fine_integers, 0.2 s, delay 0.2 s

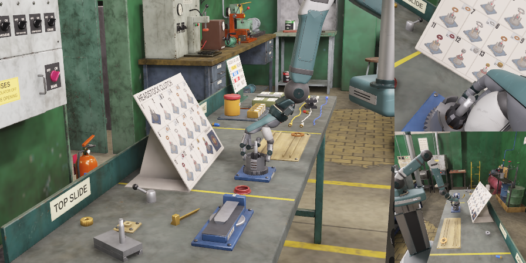R 108 500 54, -22 10 -97, 44 90 -1, 37, tips 15 11 124, 15 82 126, 7 44 65. Base. Camera -1414 890 543, 96 -13 -25, -14 -99 -2
10835,49995,5423,-6619,-28288,-674,3694,1534,1100,12433,1515,8187,12556,660,4401,6525,0,0,0

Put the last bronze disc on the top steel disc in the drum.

10834,50024,6693,-6635,-28295,-680,3864,1546,973,12432,1518,8289,12554,659,4362,7329,-5,0,-4
